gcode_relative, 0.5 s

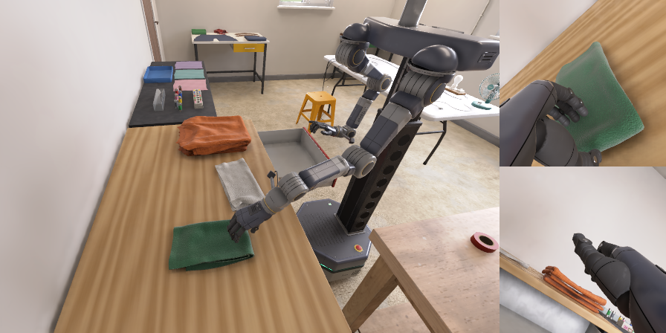R 179 -192 832, 88 6 -47, 47 3 88, 0, tips 64 96 80, 23 85 106, 5 84 111, -14 84 107, -36 115 94. L 680 352 850, 12 0 -99, -99 0 -12, 47, tips 15 -16 124, 21 -78 125, 4 -77 125, -13 -79 122, -28 -80 110. Base. Camera 790 821 1507, -19 -76 -62, -98 22 4

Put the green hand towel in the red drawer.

T2 G91 G1 X-0.1 Y-1.0 Z-22.5
